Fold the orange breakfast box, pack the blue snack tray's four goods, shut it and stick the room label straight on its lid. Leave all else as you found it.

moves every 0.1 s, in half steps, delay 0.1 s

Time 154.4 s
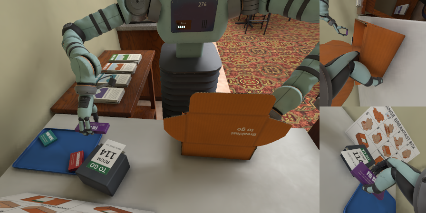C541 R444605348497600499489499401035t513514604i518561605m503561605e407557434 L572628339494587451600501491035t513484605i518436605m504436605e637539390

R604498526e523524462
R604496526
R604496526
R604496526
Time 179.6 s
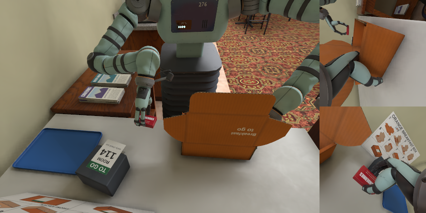C541 R486606356497600499476498403040t513513604i518565605m503566605e431580417 L572629339494587451600501491035t513484605i518436605m504436605e637539390

R585496510501480498500
R599496506501492498500
R606496499
R607496490
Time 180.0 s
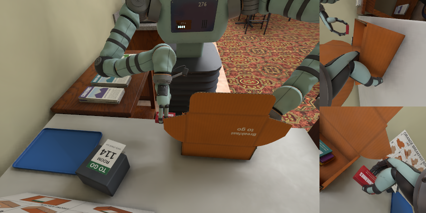C541 R505606357498600500488500401040t513513604i518565605m503566605e446584409 L572629339494587451600501491035t513484605i518436605m504436605e637539390

R605496484498498499500e591496457
R603498481e589486461
R602500478498500499500e593482466
R599506480e588480474
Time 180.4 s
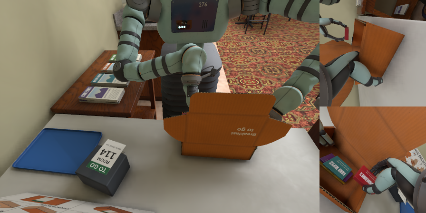C541 R529606353497600500489499401040t513513604i518565605m503566605e468582401 L572629339494587451600501491035t513484605i518436605m504436605e637539390

R574536486e561490488
R545564492e532502501
R516564496e511508505
R500546500e499508506
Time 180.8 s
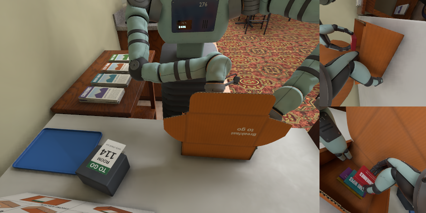C541 R544616350497600500489499401040t513513604i518565605m503566605e477581400 L572629339494587451600501491035t513484605i518436605m504436605e637539390

R495524501e495504504
hold
hold
hold
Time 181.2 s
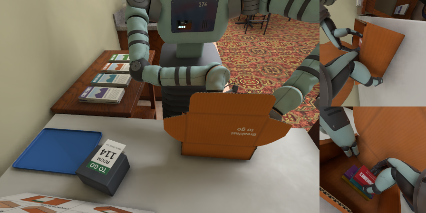C541 R544621350498600499489499401040t513513604i518565605m503566605e477582400 L572629339494587451600501491035t513484605i518436605m504436605e637539390

hold
hold
R496496502
R496496502
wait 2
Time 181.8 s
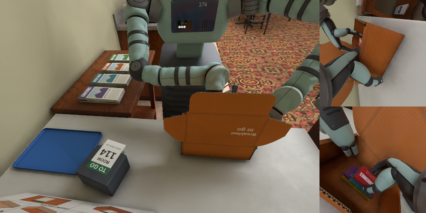C541 R543621350498600499489499401040t513513604i518565605m503566605e476582400 L572629339494587451600501491035t513484605i518436605m504436605e637539390

Rt501509499i500494499m500497499 Lt500494499i500504500m500504500
Rt499500500i500499500m500499500
Rt500499500i500501500m500501500 Lt500495500i500504500m500504500
Rt500499500i500502500m500502500 Lt500497500i500504500m500504500
Rt500499500i500503500m500503500 Lt500497500i500504500m500504500
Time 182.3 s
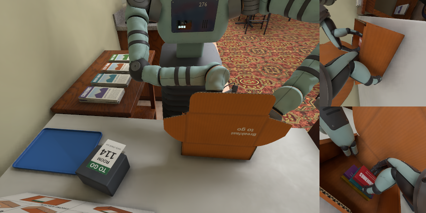C541 R543621350498600499489499401044t512511604i518567605m503567605e476582400 L572629339494587451600501491025t513479604i518441605m504441605e637539390

Rt500498500i500503500m500503500 Lt500497500i500504500m500504500
Rt500492500i500508500m500508500 Lt500497500i500504500m500504500
Rt500487500i500513500m500513500 Lt499497500i500504500m500504500
Rt500484500i500516500m500517500 Lt499497500i500504500m500504500
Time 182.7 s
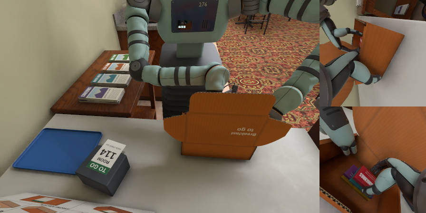C541 R543621350498600499489499401059t512504605i518575605m503575605e476582400 L572629339494587451600501491017t513475604i518446605m504446605e637539390

Rt500486499m501514500 Lt500496500i500504500m500504500
Ri500507499 Lt500496500i500504500m500504500
Ri500503499 Lt500496500i500504500m500504500
Rm500501500 Lt500496500i500501500m500499500
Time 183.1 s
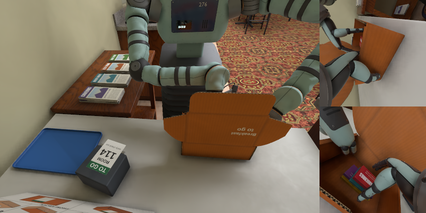C541 R543621350498600499489499401081t512491604i518588605m504589605e476582400 L572629339494587451600501491009t513471604i518450605m504450605e637539390

Lt500499500m500501500
Lt501489496i500508497m500504498
Lt502478490i499516493m500509496
Lt504471485i499520490m500511495
hold
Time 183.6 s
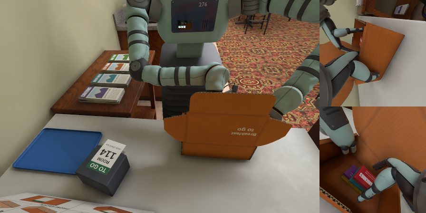C541 R543621350498600499489499401081t512490603i518588605m504589605e476582400 L572629339494587451600501491004t513468604i517452605m503451605e637539390

Li499519491
R496496502
R490474508497498498500
R480436521491492495500
R471418525487488494500
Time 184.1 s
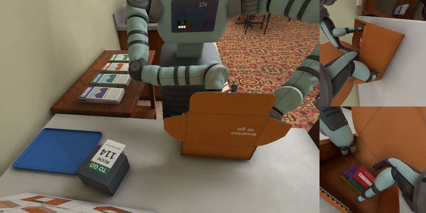C541 R542617351499600497491497400081t512490603i518588605m504589605e473583401 L572629339494587451600502491003t513468604i519452605m503451605e637539390

R466420517485488493500e449488495
R467436508484486492500e446482493 L498498503
R473454502479482492500e440482499 L499502502
R477462500476480490500 L499506502
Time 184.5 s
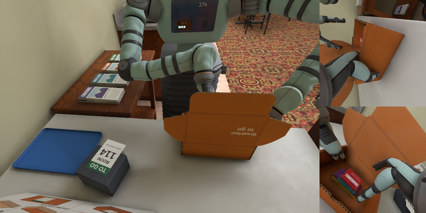C541 R536602353506599485501485401081t512490603i518588605m504589605e460580400 L572629339494587451600502491003t513468604i519453605m503452605e638539390

R472460500474480489500 L500510504
R469456497475478487500 L500514504
R467452496477478488500 L500518504
R468452495476478490500 L501520503
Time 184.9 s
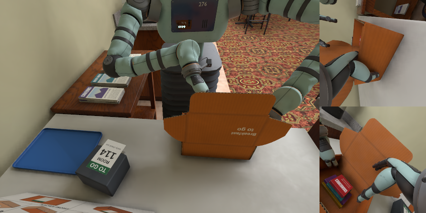C541 R530593353518593468514466407081t512490603i518588605m504589605e445575403 L572629339494586450600502491003t511468604i519453605m503452604e638540390

R468454495477478488500 L501524503
R467454492475480487500e432466524 L501524503
R467452492475480487500
R467452492477478488500 L502520501500500500500
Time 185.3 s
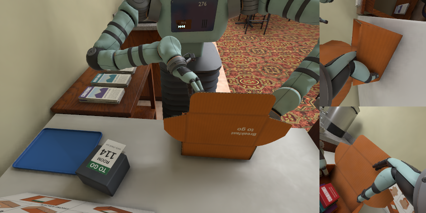C541 R524582351532584455525447419081t512490603i518588605m504589605e430568408 L572630340494587450600502491003t509469603i519454604m503452604e637541390

R467454492477478488500
R472458492475478487500
R477466491475478487500
R480474471480484490500
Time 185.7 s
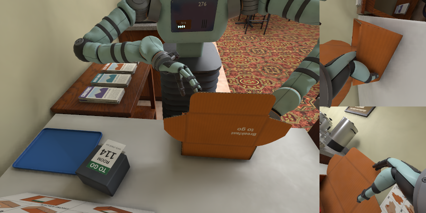C541 R517572350547571447532431435081t512490603i518588605m504589605e420564416 L572630340494586450600502492003t509469603i519454604m503452604e638541390

R479478438
R485484437498498499500
R493490465
hold
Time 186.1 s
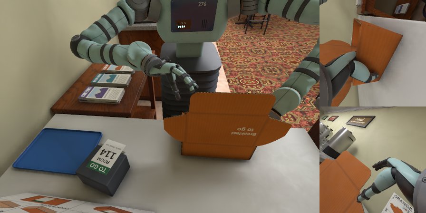C541 R514568339552566446533426442081t512490603i518588605m504589605e420561414 L572630340494587450600502492003t509469603i519454604m503452604e638541390

hold
hold
hold
R503498499
R504500498
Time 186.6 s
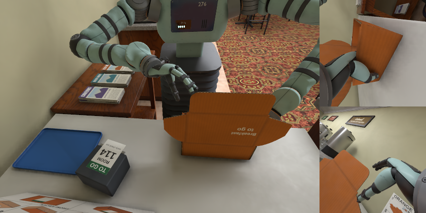C541 R513568339552566445533426442081t512490603i518588605m504589605e420561414 L572630340494587450600502492003t509469603i519454604m503452604e638541390

R505500496
hold
hold
R505502496
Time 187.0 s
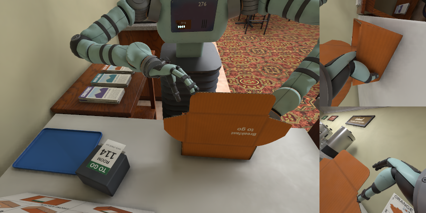C541 R514568338552566445533426442081t512490603i518588605m504589605e421561414 L572630340494587450600502492003t509469603i519454604m503452604e638541390

R520520482
R533538469e537528478
R532538470500492500500
R524526480499482502500
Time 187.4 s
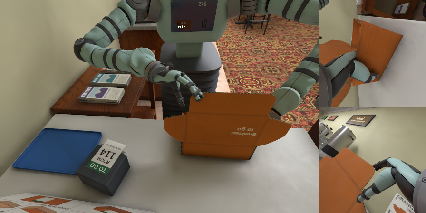C541 R519574334552566446533426442081t512490603i518588605m504589605e427565410 L572630340494587450600502492003t509469603i519454604m503452604e638541391

R515512490498474503500
R507504500497468505500
R505500503497466505500
R507498504499464506500t500499500i500502499
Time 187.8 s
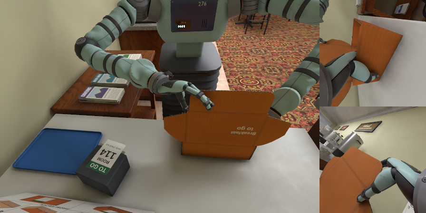C541 R522577333561567456547426452081t513490603i518588605m504589605e427559407 L572630340494586450600502492003t509469603i519454604m503452604e638541391

R505498503499464506500
R505498503497464505500
R505500503497464505500i500503499
R507500504499464506500
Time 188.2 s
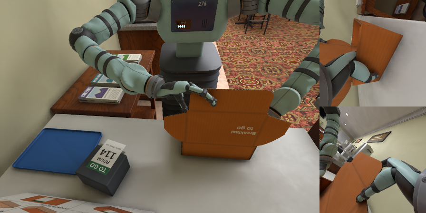C541 R523577335568568473560427468081t514489603i518587605m504589605e429550402 L572630340494587450600502492003t509469603i519454604m503452604e638541391

R508498502499464506500i500504499
R508498502497464505500t497500500
R508500502497464505500t496501500
R508500502497464505500t495502500
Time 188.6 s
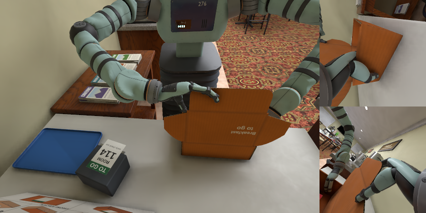C541 R524577336570570490569429487081t516488603i517590604m504589605e436545396 L572630340494586450600502492003t509469603i519454604m503452604e638541391

R509502505493466508500t493502500
R509504508489468510500i502501500
R510510511484468511500t491502500
R509518512478470513500t490501500
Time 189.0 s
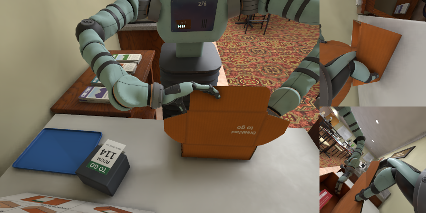C541 R525578338567574503574433508081t518490603i515591603m503589605e444543391 L572630340494587450600502492003t510469604i519454604m503453604e638541390

R509526512476476516500t489501500i504499501
R512532512476480520500t488500499i504497501 L503520502
R514542508477488526500i504496502
R515548502481498528500i504494502
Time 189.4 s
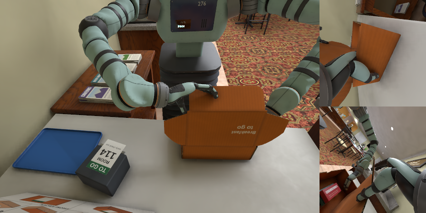C541 R525583341557582500578446530081t512491604i517593602m503589605e447540390 L572630340495587450600501492003t510470604i519454604m503453604e637541390

R511548497486512527500t494498498i503494503
R508544495490520520500t495497498i502495502
R505528496494516513500t497496498i501497501
R504510498497504505500t501497499i498500500m500494502
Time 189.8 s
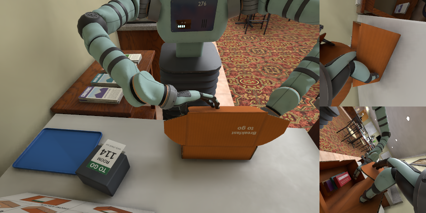C541 R526592341543590489588461526081t506491603i520588605m504595604e445539390 L572630340495587450600501492003t510469604i519454604m503453604e637541390

R503490499499490497500t505499501i498502499m500492502
R501474503503480490500t505500501m500492502
R501466503508482484500t505501501i499501500m500492502
R498464499512488479500i499501500
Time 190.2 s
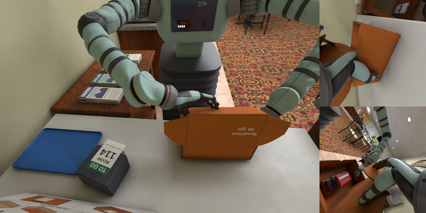C541 R526588341548588494584457533081t510489603i519589604m504591605e447539390 L572630340495587450600501492003t510469604i519454604m503453604e637541390

R499464495515498479500m500495501
R500470493517504480500
R500482496512504488500m500502499
Rm500504499
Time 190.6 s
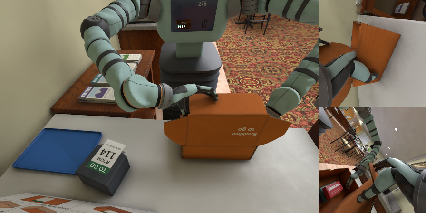C541 R525582341560580504576442529081t512490603i518590604m504585606e447542390 L572630340495587450600501492003t510469604i519454604m503453604e638541390

R503498499501500498500m500504499
hold
hold
R487480499t500507501i500497501m500497500 L503516502t505478490i498513494m501506497
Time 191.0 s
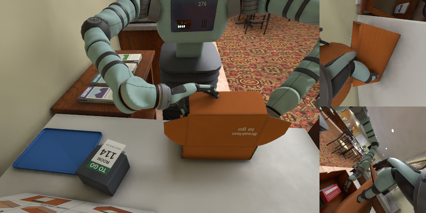C541 R525581341561579504575440528081t512490603i518590604m504589605e448542390 L572630340495587450600501492003t510469604i519454604m503453604e638541390

R472460497t500513501i500492501m500492500 L503510502t502492497i499505498m500502499
R463454496t500515501i500489501m500488500 L503506502t500501500i500499500m500499500
R461458499497500501500t500513500i500488500m500488500 L504496505t500501500i500499500m500499500
R462472500487500506500t500505500i500489500m500488500 L508460521t500501500i500498500m500498500
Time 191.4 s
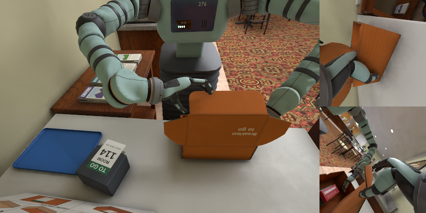C541 R519574340561579504575441528064t513503605i517579605m504580605e442537392 L572630340495587451600501492007t510471604i519452605m503452604e638540391

R466488503475500511500t500506500i500495500m500495500 L510420537t500501500i500498500m500498500
R466498505469500512500i500495500m500495500 L513402541t501505500i500494500m500494500
R465504507469500512500t500505500i500499500m500499500 L517406534501506503500t502511500i500487500m500489500
R463508503469502512500t501514499i500492500m500496500 L521428512503518507500t502515501i500482500m500485501
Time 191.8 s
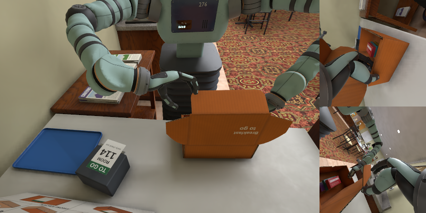C541 R511572339555583488580453538048t513510605i517571605m504571605e434532396 L574614346494586450600502491014t510475604i519447605m503448604e644523396

R465508500469502512500t501500500i500499500m500499500 L526450492504530509500t502513501i499487501m500487501
R468510499469500512500t500508499i500493499m500495499 L529460480504536512500t501508500i499493500e502490504
R474514501470500510500t499494500i500501500m500499500 L532462475504536512500m501496500e501502498
R487538502481500507500 L534462474504536512500
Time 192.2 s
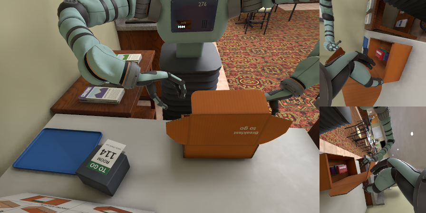C541 R503575338547582468583470546037t513517604i517566605m504568605e427531401 L579603345476586455595510469043t512488605i518432605m503433605e645519399

R497558501491500504500 L533460476504536512500
R501542503 L529464475504536512500
R501512503 L526464476503534511500
L521456477503530511500
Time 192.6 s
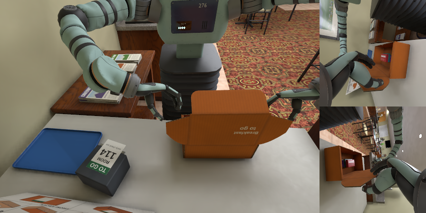C541 R502583338545581462584475548044t512511604i517568605m504568605e427535401 L586595339458584467581519445044t512489604i518432605m504432605e642521395

L510450476502522508500
L482452464501512503500
L460458455
L468474469500500500500
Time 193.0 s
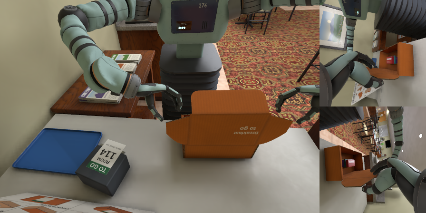C541 R503583338545581463584475548044t512511604i517568605m504568605e427535401 L585585332450582474572524435044t512489604i518432605m504432605e634522389

hold
hold
hold
hold
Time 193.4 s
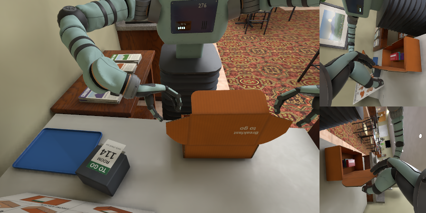C541 R502583338545581463584475548044t512511604i517568605m504568605e427535401 L582583329450582474572524435044t512489604i518432605m504432605e633522388

hold
R497498505
hold
hold
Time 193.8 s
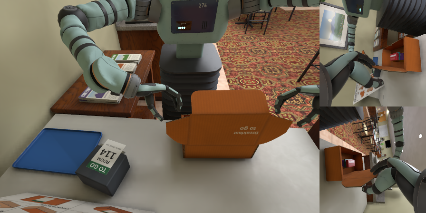C541 R502583338545581463584475548044t512511604i517568605m504568605e427535401 L582583329450582474572524435044t512489604i518432605m504432605e633522388

hold
R513510489499488502500 L496518514498492499500
R525524478498480503500 L492538525498484499500
R527530486499494502500 L492536521501476503500
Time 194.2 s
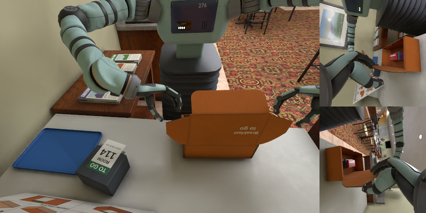C541 R504585336547581465581476553044t512511604i517568605m504568605e432537397 L581586331451583471575523438044t512489604i518432605m504432605e636522390

R519528500501512498500 L494522513503470507500e522500518
R511520509501524494500 L494510513503468507500e522498518
R504510512502532492500 L493504515503466507500
R503506514502534492500 L492504514504466509500
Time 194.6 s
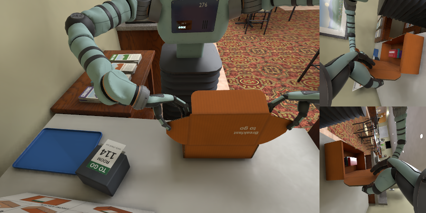C541 R508591336545581461586473544044t512511604i517568605m504568605e430540399 L580592333456581463586527457045t512489604i518432605m504432605e643522395

R503502511502534492500t501499500 L493506512502466508500
R504504509500534493500 L493510512500464507500m499500500
R507508511500534493500 L493510512498464508500
R509510512498534492500 L490508513494464506500t502499501
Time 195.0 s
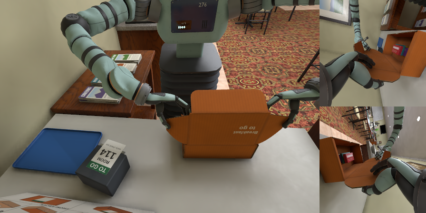C541 R509593337538579451593468520046t512509604i517568605m504569605e425541404 L579594335462579452593533482046t511491604i518432605m504431605e649525402

R509510512495534492500t502502501 L488508512492464505500t503498501
R510508511493534496500 L487506511492464502500
R511506509494534499500t502503501 L485506510492464502500t502497500i500501500
R512504507493534500500t502502500i500499500 L486504508493466500500t501492500i500505500m500502500
